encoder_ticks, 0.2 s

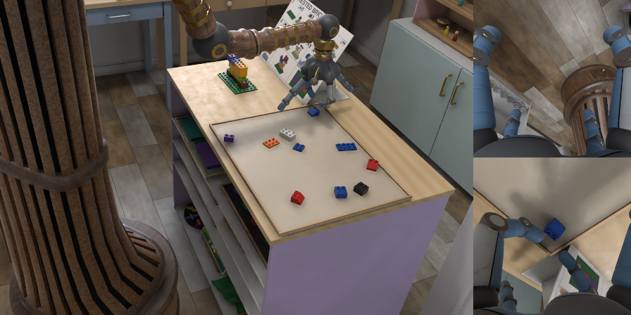R joints 9 24 27 69 -11 -88 -87, 656 -525 840, 4 -3 -100, 60 80 0, 41, tips 0 -30 162, 146 0 157, 0 31 163, -143 0 161. L joints -32 24 105 69 -26 -64 85, 429 493 641, 0 0 -100, 85 -53 0, 195, tips 0 110 179, 110 0 179, 0 -110 179, -110 0 179. Torso joints 572. Base. Camera -848 -930 1787, 71 33 -62, 46 -89 5
2147,2326,2355,2835,1925,1045,1056,41,0,-30,162,146,0,157,0,31,163,-143,0,161,1684,2320,3244,2829,1757,1316,3016,195,0,110,179,110,0,179,0,-110,179,-110,0,179,572,0,0,2048

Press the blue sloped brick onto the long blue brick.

2146,2324,2355,2829,1925,1056,1062,42,0,-30,163,146,0,157,0,31,163,-146,0,157,1684,2320,3244,2829,1757,1316,3016,195,0,110,179,110,0,179,0,-110,179,-110,0,179,572,0,0,2048
